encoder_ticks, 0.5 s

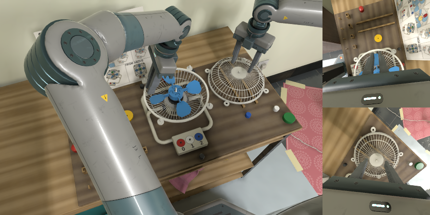R joints 100 41 -100 95 -83 86 113, 644 -247 125, 0 0 -100, -87 -50 -1, 64. L joints 125 14 -130 94 117 -78 148, 613 146 192, 0 32 -95, 100 -8 -2, 16. Torso joints 637. Base. Camera 150 250 849, 49 -15 -86, -33 -94 -2
3186,2513,910,3129,1103,3022,3339,64,3474,2202,567,3122,3376,1157,3729,16,637,0,0,2048

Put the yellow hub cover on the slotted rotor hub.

3186,2514,910,3129,1103,3022,3338,64,3324,2435,635,3147,3241,1241,3502,16,637,0,0,2048
